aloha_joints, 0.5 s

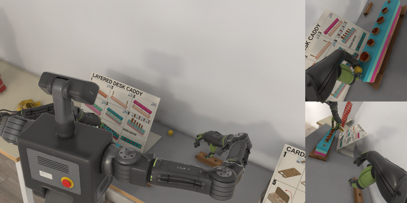R joints 90 85 -99 85 149 -63 -79, 438 -398 175, 12 33 -94, 46 81 35, 50, tips 15 14 125, 24 80 126, 7 79 126, -10 40 66, -21 39 59. L joints 43 50 -52 128 48 -67 15, 422 122 99, 15 3 -99, -67 74 -7, 15, tips 14 -31 124, 23 -60 125, 6 -60 125, -10 -43 56, -22 -42 50. Torso joints 460. Base. Camera -853 -616 1300, 78 28 -57, 36 -93 4
[0.742, 0.878, -0.914, 2.227, 0.834, -1.168, 0.267, 0.15, 0.014, -0.031, 0.124, 0.023, -0.060, 0.125, 0.006, -0.060, 0.125, -0.010, -0.043, 0.056, -0.022, -0.042, 0.050, 1.576, 1.479, -1.730, 1.478, 2.596, -1.101, -1.386, 0.52, 0.015, 0.014, 0.125, 0.024, 0.080, 0.126, 0.007, 0.079, 0.126, -0.010, 0.040, 0.066, -0.021, 0.039, 0.059, 0.460, 0.000, 0.000, 0.000]

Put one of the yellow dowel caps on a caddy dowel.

[0.744, 0.873, -0.917, 2.229, 0.840, -1.190, 0.280, 0.01, 0.018, -0.060, 0.112, 0.021, -0.044, 0.119, 0.005, -0.045, 0.118, -0.010, -0.044, 0.056, -0.022, -0.042, 0.050, 1.575, 1.480, -1.730, 1.479, 2.596, -1.101, -1.386, 0.52, 0.015, 0.014, 0.125, 0.024, 0.080, 0.126, 0.007, 0.080, 0.125, -0.010, 0.040, 0.066, -0.021, 0.040, 0.059, 0.460, 0.000, 0.000, 0.000]
